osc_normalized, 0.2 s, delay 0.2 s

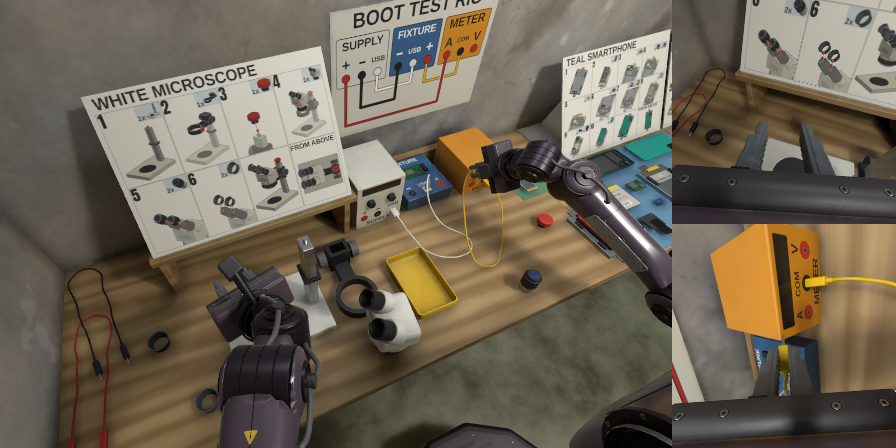R 671 -187 122, 70 -4 -71, -71 2 -70, 10. L 521 441 226, 84 22 -50, 26 -97 0, 34. Base. Camera 151 399 762, 60 -23 -77, -38 -92 -1

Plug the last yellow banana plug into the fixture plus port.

[0.082, 0.079, -0.014, 0.466, -0.009, -0.443, 1.00, 0.002, 0.000, -0.001, 0.000, 0.000, 0.000, 0.38, 0.000, 0.000, 0.000]
